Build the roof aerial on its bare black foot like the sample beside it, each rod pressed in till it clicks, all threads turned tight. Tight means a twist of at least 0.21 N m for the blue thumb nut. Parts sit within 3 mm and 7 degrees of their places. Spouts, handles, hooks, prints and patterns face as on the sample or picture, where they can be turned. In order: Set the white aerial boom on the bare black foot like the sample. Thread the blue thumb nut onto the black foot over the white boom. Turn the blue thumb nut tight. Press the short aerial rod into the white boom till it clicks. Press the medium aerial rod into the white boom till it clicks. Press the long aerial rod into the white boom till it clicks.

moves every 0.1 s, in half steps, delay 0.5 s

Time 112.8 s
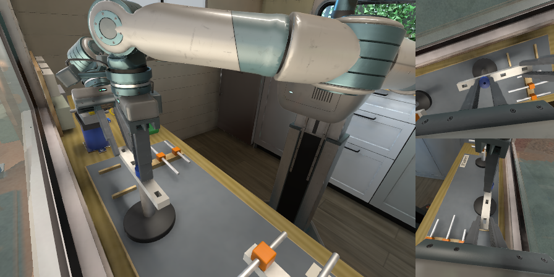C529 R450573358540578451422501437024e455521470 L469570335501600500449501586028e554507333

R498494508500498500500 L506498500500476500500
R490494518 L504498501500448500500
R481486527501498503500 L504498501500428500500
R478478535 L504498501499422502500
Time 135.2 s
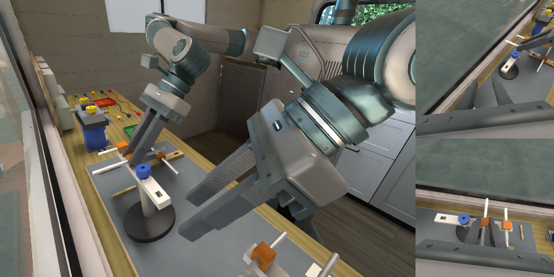C529 R458569344452578460436500577023e459506450 L496555297436577505507500600043e623514286

R501500503
R506490506e503488497
R511478510500498500500e501484504
R514470515500494500500e501480511
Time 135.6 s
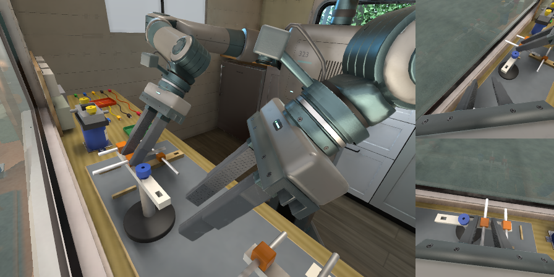C529 R458569345452578460436500577037e459506450 L496555297436577505507500600043e623514286

R513470519500488500500e497486522
R507472523500480500500
R503474524500470500500
R501476528500462500500
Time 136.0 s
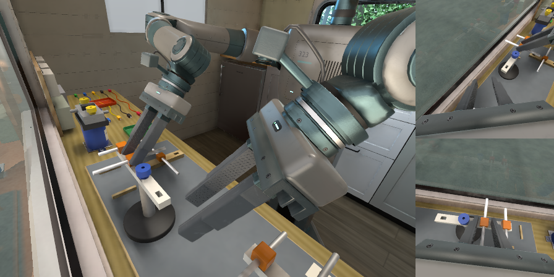C529 R458568345452578460436500577037e460505450 L495556297436577505507500600043e623514286

R501480530498458499500
R499486535498456499500
R499494542500456500500
R499506550500456500500
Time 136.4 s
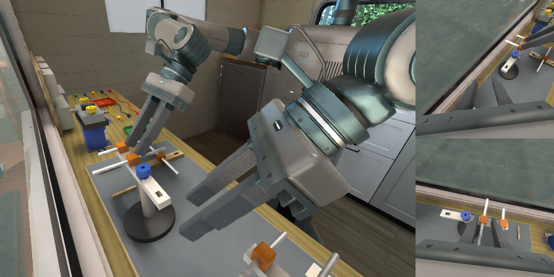C529 R460563348455578456429499571037e459502455 L496555297436577505507500600043e623514286

R499516556498456499500e498520592
R498528565497456501500
R498538571497456501500
R499548573498456499500
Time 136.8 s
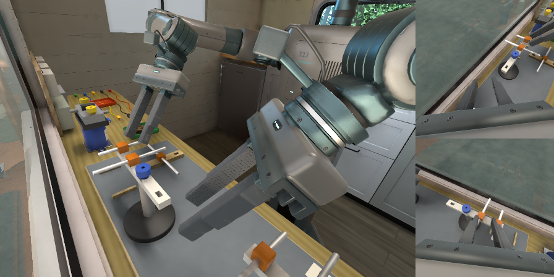C529 R460560352466578447415500553037e456502469 L496555297436577505507500600043e623514286

R501550568498458499500
R504550560500458500500
R508550553500456500500
R509548549500456500500
